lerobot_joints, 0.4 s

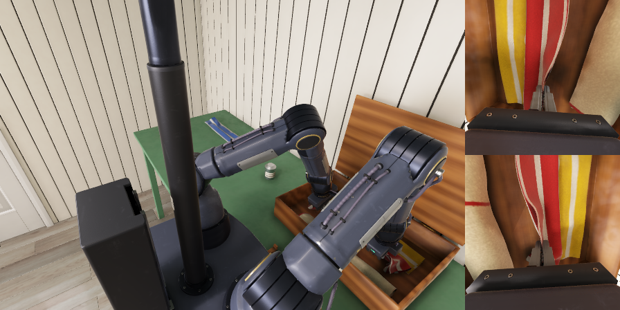R joints -14 58 -19 97 -38 8 -52, 566 -167 52, 36 1 -93, 93 2 36, 3. L joints -43 73 -45 94 62 17 -121, 561 78 52, 36 1 -93, -93 -2 -36, 3. Torso joints 593. Base. Camera -133 -366 794, 43 72 -55, 86 -51 -1
{"right_j1.pos": -14.1, "right_j2.pos": 57.8, "right_j3.pos": -18.7, "right_j4.pos": 97.0, "right_j5.pos": -37.5, "right_j6.pos": 8.2, "right_j7.pos": -51.8, "right_grip.pos": 3, "left_j1.pos": -43.0, "left_j2.pos": 73.3, "left_j3.pos": -44.9, "left_j4.pos": 94.2, "left_j5.pos": 61.6, "left_j6.pos": 16.7, "left_j7.pos": -121.0, "left_grip.pos": 3, "t1.pos": 592.6, "forward.pos": 0.0, "left.pos": 0.0, "turn_left.pos": 0.0}

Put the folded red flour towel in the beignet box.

{"right_j1.pos": -11.7, "right_j2.pos": 58.4, "right_j3.pos": -15.8, "right_j4.pos": 96.9, "right_j5.pos": -37.3, "right_j6.pos": 11.3, "right_j7.pos": -53.2, "right_grip.pos": 0, "left_j1.pos": -43.7, "left_j2.pos": 75.5, "left_j3.pos": -46.5, "left_j4.pos": 93.9, "left_j5.pos": 61.3, "left_j6.pos": 21.0, "left_j7.pos": -119.3, "left_grip.pos": 3, "t1.pos": 594.2, "forward.pos": 0.1, "left.pos": -0.1, "turn_left.pos": 0.0}
